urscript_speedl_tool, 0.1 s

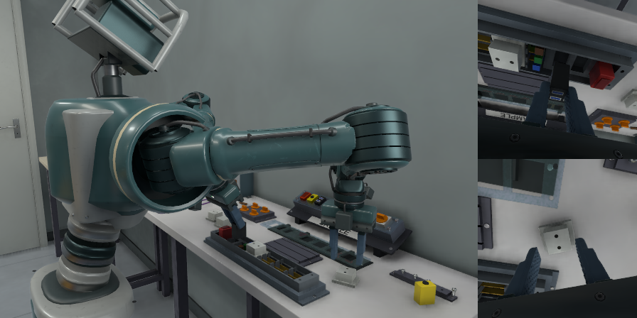R 240 376 791, 0 100 0, 85 0 -52, 47. L -9 347 944, 39 88 28, -58 0 81, 21. Base. Camera 1288, 0 18 98, 100 1 0

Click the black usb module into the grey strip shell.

speedl(in_tool([0.000, 0.000, 0.000, 0.00, 0.00, 0.00]), a=5) # right
rq_move(147) # right
speedl(in_tool([0.033, -0.005, 0.055, 0.00, 0.00, 0.00]), a=5) # left
rq_move(255) # left
set_base([0.000, 0.000, 0.00])
